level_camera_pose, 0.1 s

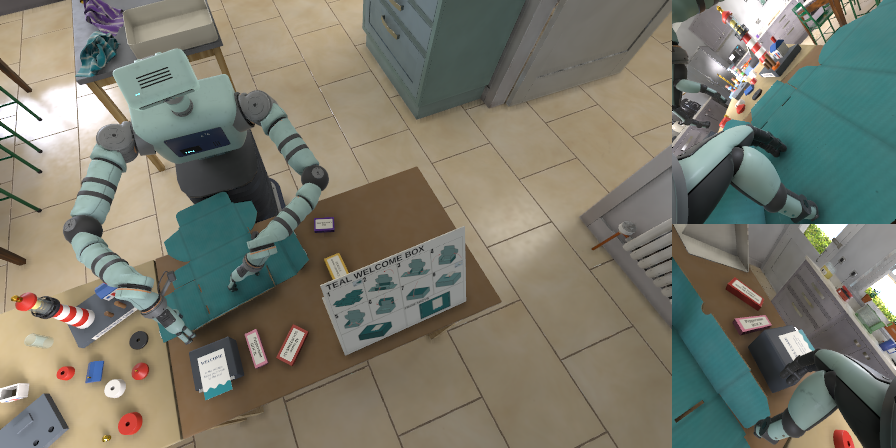R -472 996 183, -5 100 4, 63 6 -78, 58, tips 13 4 105, 18 74 105, 4 74 105. L -339 1084 349, -1 100 -1, 85 1 52, 70, tips 14 2 105, 17 -80 106, 3 -82 105. Base. Camera 1878, -3 89 45, 100 4 0
R382749296495600504563506422058t500500500i500500500m500500500 L415771337499600499585501552070t500500500i500500500m500500500 B500500500

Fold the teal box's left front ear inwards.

R382750295493600507562510423058t500499500i500501500 L415772337499600499585501552068t499499500m500501500
